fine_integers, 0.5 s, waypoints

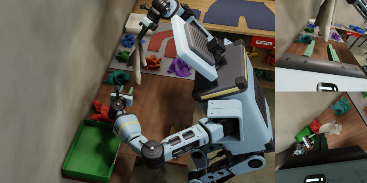R 519 -145 414, 44 17 -88, -33 -88 -34, 2. L 551 17 192, -4 -99 -15, -100 4 0, 42. Base. Camera 260 1348 1387, 13 -74 -67, -98 -20 3
51880,-14505,41370,-27460,5957,-5934,221,55096,1717,19168,12860,-13472,11070,4205,0,0,0

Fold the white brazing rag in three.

51510,-14366,41350,-27614,3161,-5494,0,56712,-1071,19157,12054,-12936,11357,4206,-5,1,0
